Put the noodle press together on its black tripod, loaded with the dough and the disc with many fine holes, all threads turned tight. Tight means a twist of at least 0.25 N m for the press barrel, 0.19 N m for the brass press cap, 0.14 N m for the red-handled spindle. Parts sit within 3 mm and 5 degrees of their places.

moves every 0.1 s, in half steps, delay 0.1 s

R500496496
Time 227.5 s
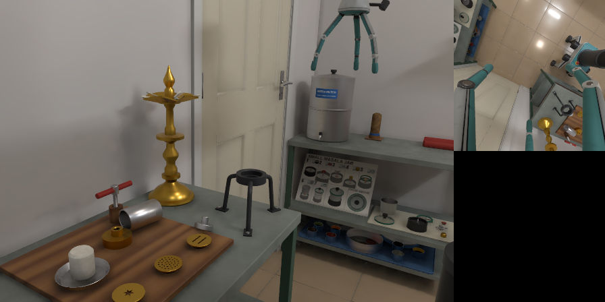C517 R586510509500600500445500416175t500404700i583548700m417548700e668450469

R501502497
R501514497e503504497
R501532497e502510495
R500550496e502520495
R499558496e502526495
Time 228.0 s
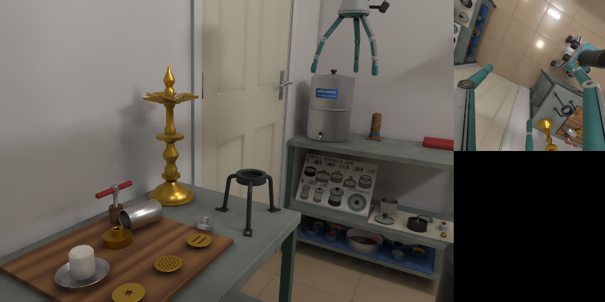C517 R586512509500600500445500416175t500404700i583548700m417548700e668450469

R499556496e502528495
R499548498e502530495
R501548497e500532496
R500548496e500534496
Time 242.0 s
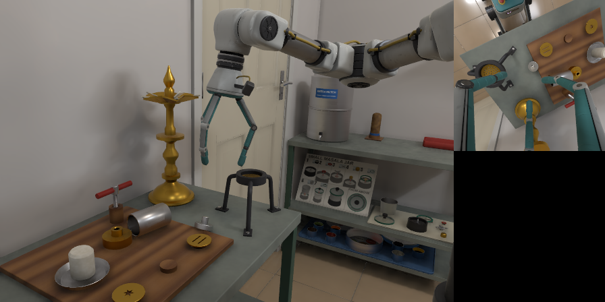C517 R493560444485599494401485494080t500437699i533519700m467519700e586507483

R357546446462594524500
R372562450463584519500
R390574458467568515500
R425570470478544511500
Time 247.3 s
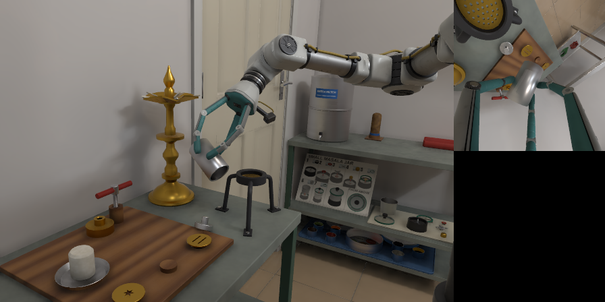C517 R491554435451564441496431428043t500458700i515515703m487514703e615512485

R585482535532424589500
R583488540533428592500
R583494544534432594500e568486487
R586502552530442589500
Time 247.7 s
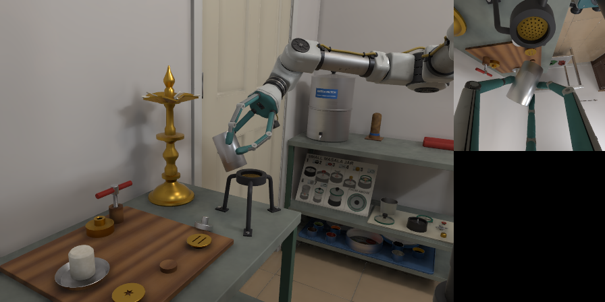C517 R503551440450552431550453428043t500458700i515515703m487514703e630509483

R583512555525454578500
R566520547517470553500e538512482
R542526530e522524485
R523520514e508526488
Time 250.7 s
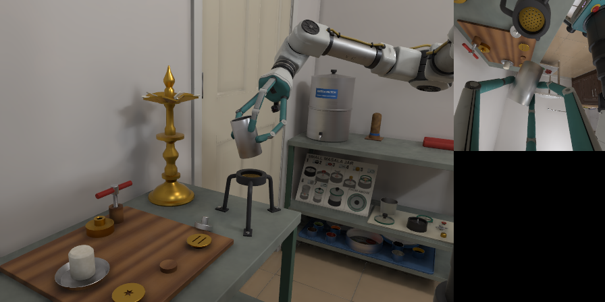C517 R511541434461558428570467436043t500458699i515516703m487514703e633508483

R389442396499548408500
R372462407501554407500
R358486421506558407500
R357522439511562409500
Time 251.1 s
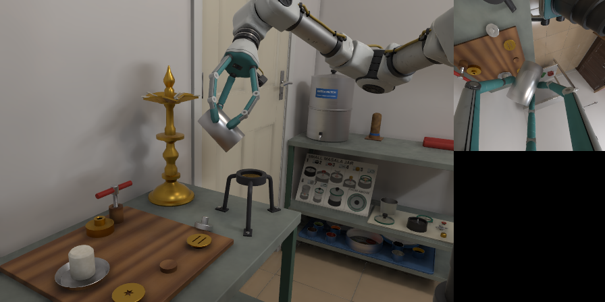C517 R494534418478573436526441424043t500458699i515516703m487514703e599510485

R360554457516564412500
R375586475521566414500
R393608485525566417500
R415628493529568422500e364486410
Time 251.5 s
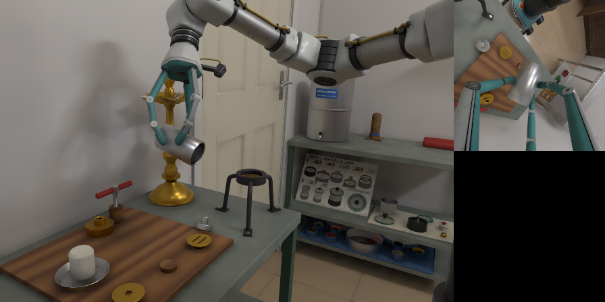C517 R472545412499585447468449420043t500458699i515516703m487514703e563505475

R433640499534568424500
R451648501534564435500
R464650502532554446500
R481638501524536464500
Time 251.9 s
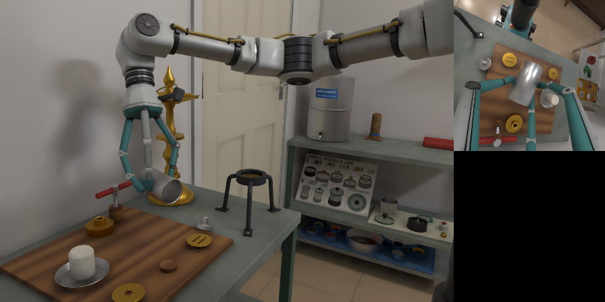C517 R462568413519589459426485434043t500458699i515516703m487514703e542504459

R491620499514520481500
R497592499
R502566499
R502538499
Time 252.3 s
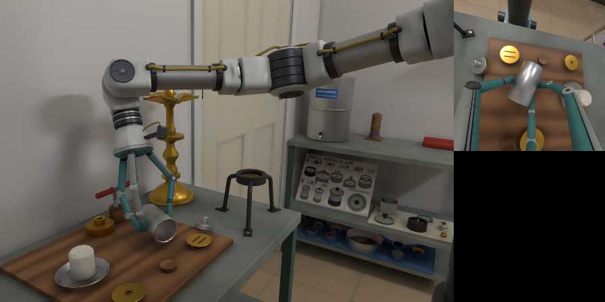C517 R461586413525589463418499443043t500458699i515516703m487514703e534511447

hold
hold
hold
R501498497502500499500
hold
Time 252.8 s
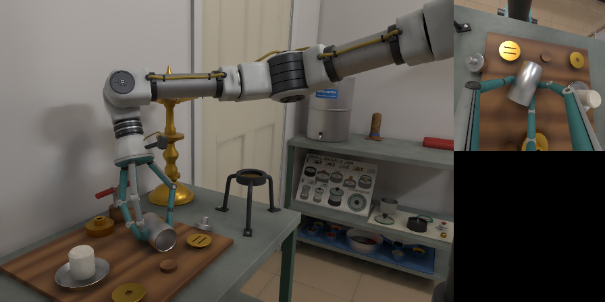C517 R461592413525590463418499443043t500458699i515516703m487514703e534513446

R501496497
Rt500476500i516509500m483510500
Rt500471500i517510500
Rt500471499i517511500m484510500
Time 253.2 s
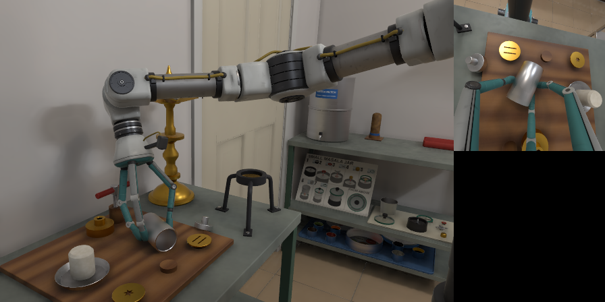C517 R461592414525590464418500443046t500457700i517516703m484515703e534513446

Rt500485498i509504498m490505498
Rt500502500i502497498m496498498
R501500497t500508501i499495498m497494497
Rt500509501i497496499m500493498
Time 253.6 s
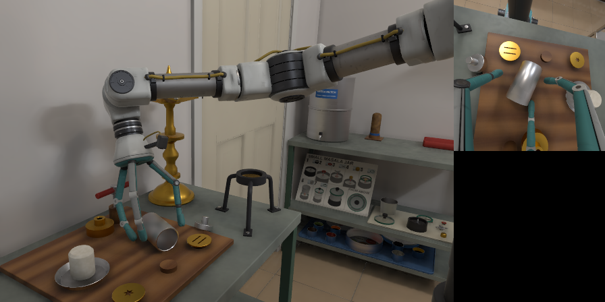C517 R461592414525590464418500443090t500428699i534524702m467524701e534513446

Rt500505500m501497499
Ri500498499m501500500
hold
Ri501499499m500501500
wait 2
R503488497503500503500e502490510
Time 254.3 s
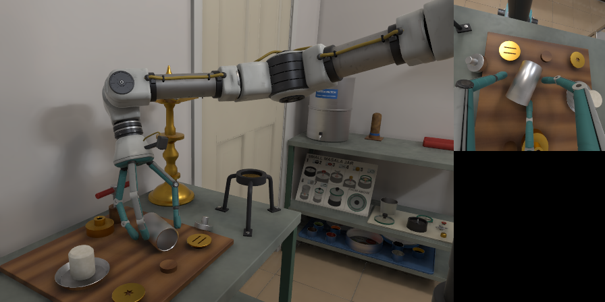C517 R461592414525590464418500443079t500437699i532519700m468519700e534513446

R502480495509500505500
R504472494518500512500
R504468490525498518500
R508468488531498524500
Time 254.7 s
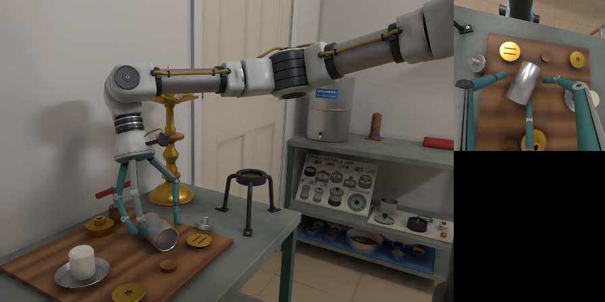C517 R461589414521593469418500443079t500437699i532519700m468519700e535511449

R509466485536498526500
R510466483537498528500
R508466482539498527500
R510468481539498527500
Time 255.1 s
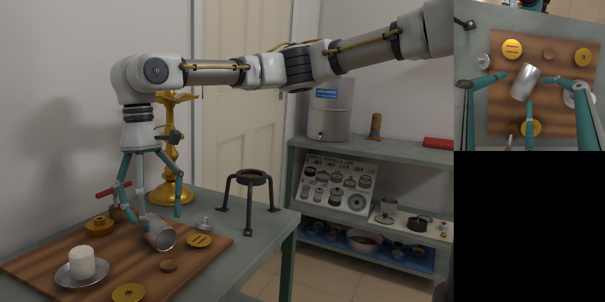C517 R461585413509599486418500442079t500437699i532519700m468519700e540509456

R509468479538498525500e503478512
R509470479538498525500e498478505
R509470479538498525500
R512474476536498526500
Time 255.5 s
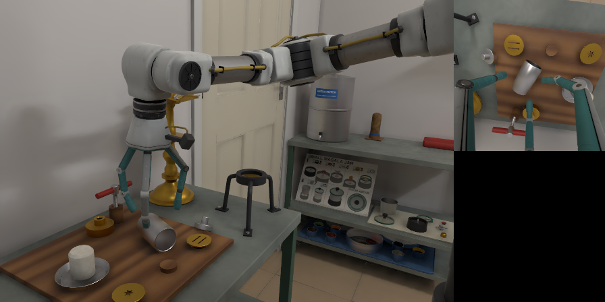C517 R461580412494599509419500441079t500437699i532519700m468519700e541505458

R510478477533498523500
R509492479525498518500
R507506484515498511500
R504510490509498505500
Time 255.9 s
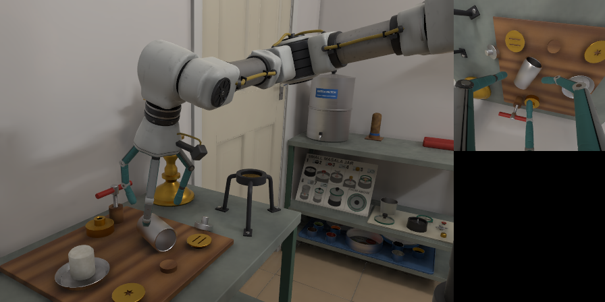C517 R462577410479594528420500440079t500437699i532519700m468519700e539504456

hold
hold
hold
R499518498
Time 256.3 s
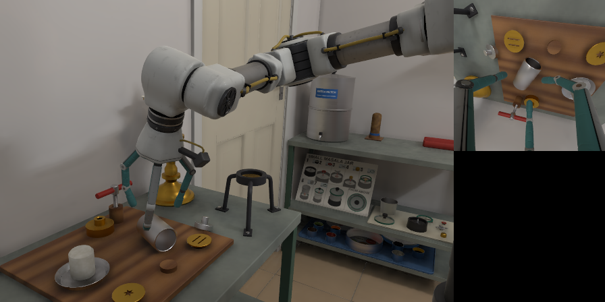C517 R462578409478593530420500440079t500437699i532519700m468519700e539505456

R497538499
R495558498
R495566498
R497560497501500502500
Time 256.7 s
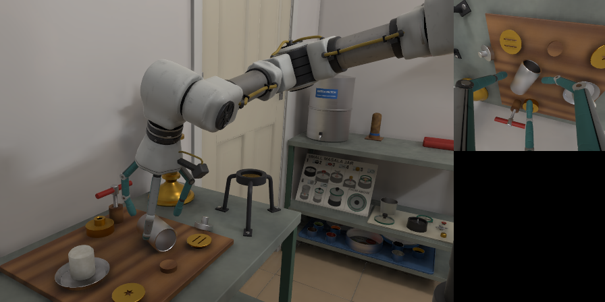C517 R462584409478593530420501440079t500437699i532519700m468519700e539507455

R499546498
R501526497
R501512497
hold
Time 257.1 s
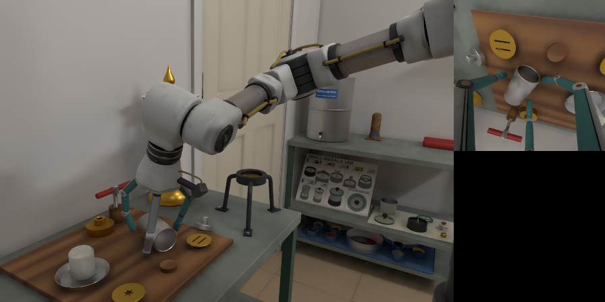C517 R461592409478593530420500440079t500437699i532519700m468519700e540512453

hold
hold
Rt500514500i489493500m511493500
Rt500520500i485491501m514491501
Ri485491500m515491501
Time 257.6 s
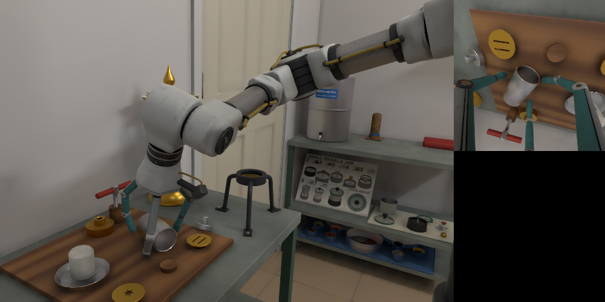C517 R461592409477593530420500440075t500440699i531518700m469518700e540513453

Rt500510500i486491499m515492499
Rt500511500i489493499m516489498
Rt500516499i484489497m517486496
Rt500520498i483488496m516483495
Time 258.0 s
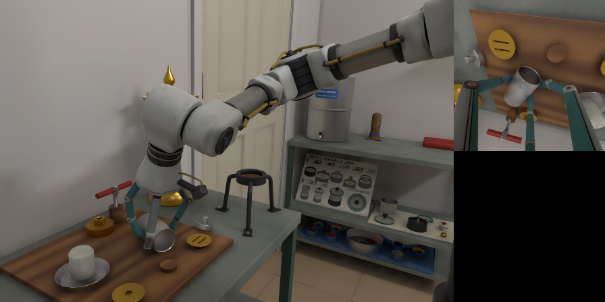C517 R461592409477593530420500440045t500453700i516510701m484512701e540513453

Rt500523497i482485494m517479492
Rt500527496i482483491m516475490
Rt500528495i486482491m513473490
hold
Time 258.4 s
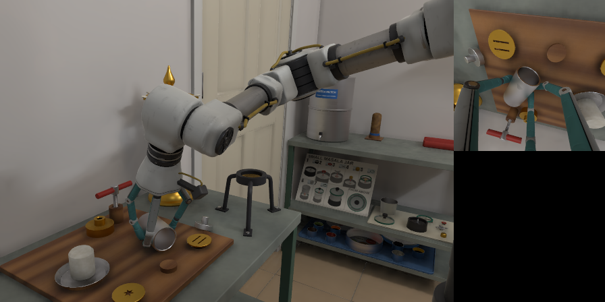C517 R461592409477593530420500440035t500453700i508508701m491510701e540513453

hold
hold
R501482497e498486505
R502464499501498497500e495474509
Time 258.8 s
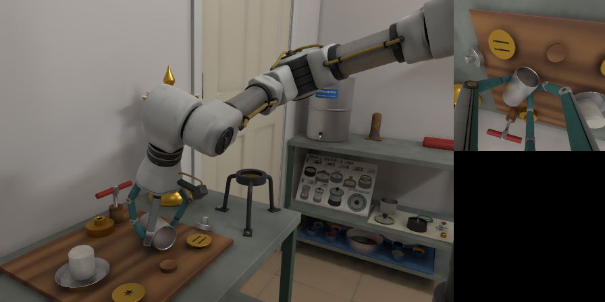C517 R461592409477593530420500440034t500452700i507507700m490508701e540513453

R511432506506488489500e492452512
R525408514513476480500e488432513
R538400524524460462500
R549408530530446447500
